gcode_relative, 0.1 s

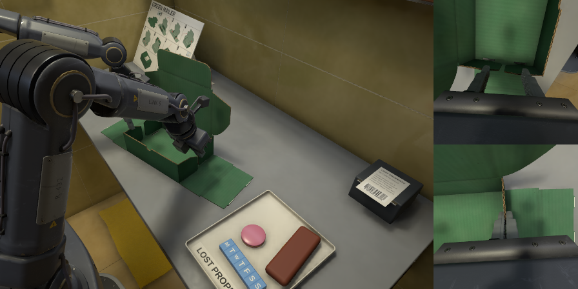R 545 -83 56, 41 6 -91, 13 -99 0, 2. L 498 147 82, 7 -15 -99, -99 -14 -5, 59. Base. Camera 131 -570 623, 54 54 -65, 70 -71 -1

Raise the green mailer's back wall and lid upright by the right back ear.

T1 G91 G1 X0.0 Y0.0 Z0.0 A0.0 B0.0 C0.0 S30.1
T2 G91 G1 X0.4 Y0.1 Z-0.3 A-0.1 B-0.1 C-0.4 S57.6
